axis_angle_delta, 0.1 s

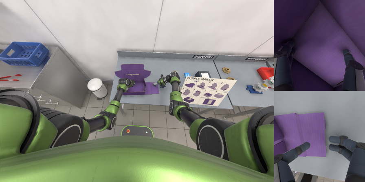R 600 -195 34, 8 17 -98, 10 -98 -16, 44, tips 0 -31 130, 12 30 131, -12 30 131. L 569 111 17, 7 9 -99, 70 -71 -1, 126, tips 0 75 145, 12 -74 146, -12 -74 147. Base. Camera 93 3 916, 44 3 -90, 7 -100 0

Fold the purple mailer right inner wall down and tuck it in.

right position: -0.2 0.5 -1.9; rotation: -0.14 0.99 0.10 2.9; gripper: 4.5; thumb: 0.0 0.0 0.0; index: 0.0 -0.1 0.0; middle: 0.0 0.0 0.0
left position: -0.2 0.1 -0.9; rotation: -0.33 -0.30 -0.89 0.3; gripper: 11.7; thumb: 0.0 -0.6 0.3; index: 0.0 -0.1 -0.1; middle: 0.0 1.9 0.5
base: 0.0 0.0 0.0
